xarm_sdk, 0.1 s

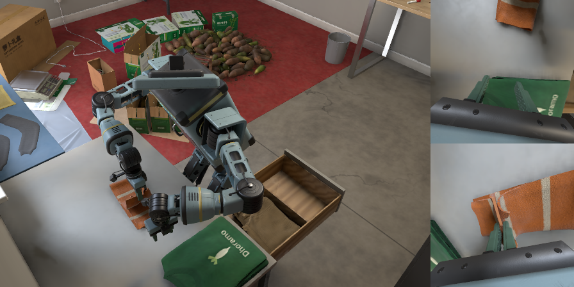R 405 156 263, 0 17 -99, -1 -99 -17, 6. L 423 414 320, -6 -15 -99, -100 2 6, 55. Base. Camera 741 1213 1558, -42 -61 -68, -83 55 2
right.set_servo_cartesian([405.0, 156.4, 262.5, -170.4, 0.0, -0.8])
right.set_gripper_position(48)
left.set_servo_cartesian([423.1, 413.9, 319.7, 176.8, -8.5, -90.8])
left.set_gripper_position(423)
base.move(0.0, 0.0, 0.0)

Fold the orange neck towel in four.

right.set_servo_cartesian([404.9, 172.6, 254.5, -168.8, -0.1, -0.8])
right.set_gripper_position(43)
left.set_servo_cartesian([423.1, 413.9, 319.6, 176.8, -8.6, -90.8])
base.move(-0.2, 0.0, 0.0)
